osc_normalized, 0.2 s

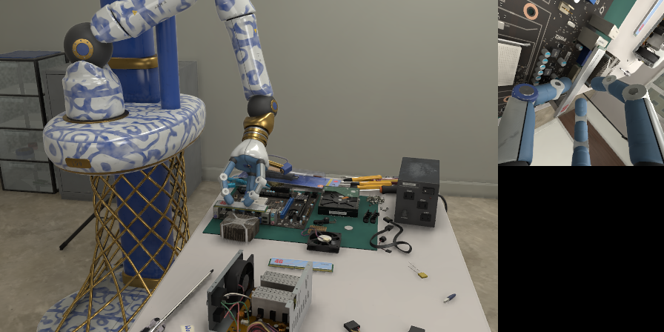R 179 395 44, 74 -6 -67, 67 -6 74, 29, tips 0 -23 146, 20 12 146, -19 11 147. Camera 1198 653 497, -92 -21 -33, -22 98 -1

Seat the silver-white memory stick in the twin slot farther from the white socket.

[-0.017, 0.004, -0.004, -0.007, -0.026, 0.000, 0.70, 0.000, 0.014, 0.000, -0.014, -0.007, 0.000, 0.013, -0.007, 0.000]
